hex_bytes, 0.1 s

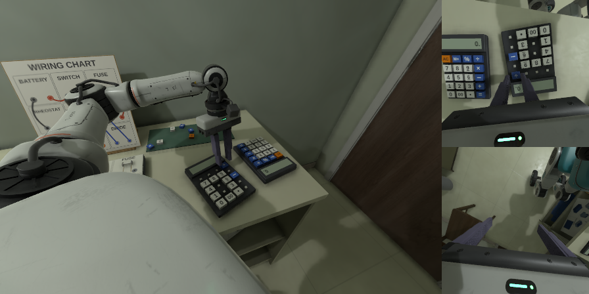R 444 111 -241, 0 100 0, -66 0 75, 128. L 9 384 395, 10 99 -13, -81 0 -59, 30. Base. Head 49 40. Camera 436, 0 64 77, 100 0 0

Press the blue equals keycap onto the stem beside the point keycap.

80080080080080080000075578B79C7F47CB83DC37800800800800800
